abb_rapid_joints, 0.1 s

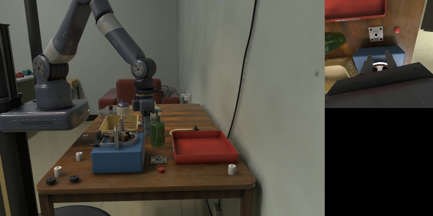R joints 27 47 90 0 42 -39, 462 -209 126, 0 0 -100, 21 -98 0, 36. Torso joints 537. Base. Camera 505 -1097 414, 2 97 -23, 100 -2 -2
MoveAbsJ [27.5,47.0,90.5,-0.1,42.2,-39.4], vmax, fine, tool0;
g_MoveTo 35.9;
Set_torso [537.0];
Set_base [0.0,0.0,0.0];

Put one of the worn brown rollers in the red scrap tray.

MoveAbsJ [31.7,39.0,98.0,-0.1,43.1,-57.7], vmax, fine, tool0;
